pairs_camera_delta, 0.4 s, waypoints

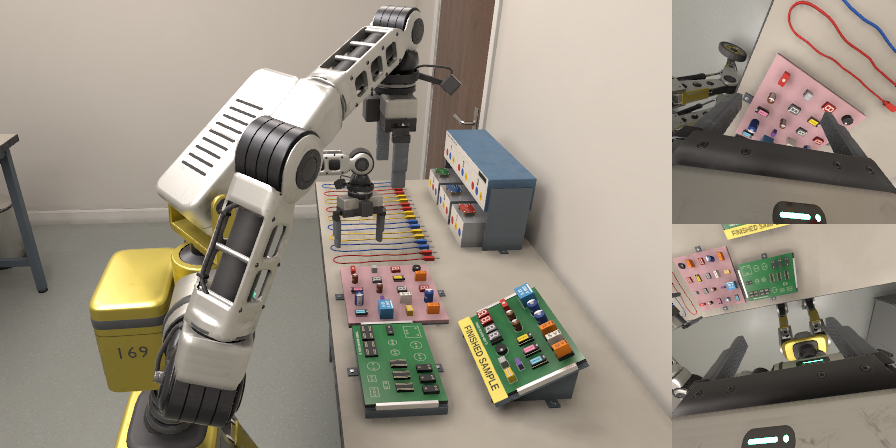R 86 -94 877, -1 89 46, 12 46 -88, 110. L 59 41 1430, -2 94 33, 91 -12 39, 110. Base. Camera 793, 1 -89 -46

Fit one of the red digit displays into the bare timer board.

R: position x=+0 y=+0 z=+0 | L: position x=+41 y=+11 z=-17 rotation rx=+7.7 ry=+17.9 rz=+7.3 | base forward=+0 left=+0 turn_left=+0.0
